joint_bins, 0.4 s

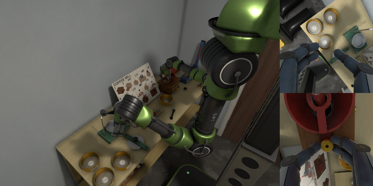R joints 13 15 76 1 -50 165, 618 -363 928, 0 -15 -99, -100 3 -1, 20, tips 0 -19 145, 12 17 147, -12 18 147. L joints 42 -5 138 45 -104 115, 401 396 1157, 26 15 -95, 75 -65 10, 30, tips 0 24 146, 12 -23 147, -12 -23 147. Torso joints 791. Base. Camera -13 707 1765, 51 -59 -62, -76 -65 -1

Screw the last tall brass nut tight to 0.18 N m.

128 128 128 128 128 128 68 128 123 129 128 134 128 128 132 128 128 128 128 128 128 128 61 128 128 128 128 128 128 128 128 128 128 128 128 128
